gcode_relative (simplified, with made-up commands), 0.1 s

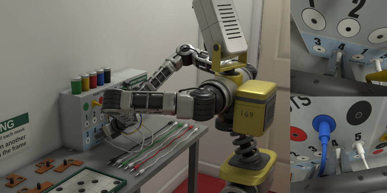R 595 1 134, 82 3 -58, -1 -100 -7, 12. L 596 106 55, 82 1 -58, 0 -100 -1, 13. Base. Camera -441 1338 756, 51 -80 -31, -84 -54 0

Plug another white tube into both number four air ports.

T1 G91 G1 X0.0 Y0.0 Z0.0 A0.0 B0.0 C0.0 S24.4
T2 G91 G1 X0.0 Y0.0 Z0.0 A0.0 B0.0 C0.0 S24.0
M100 (base) -0.3 0.0 0.0
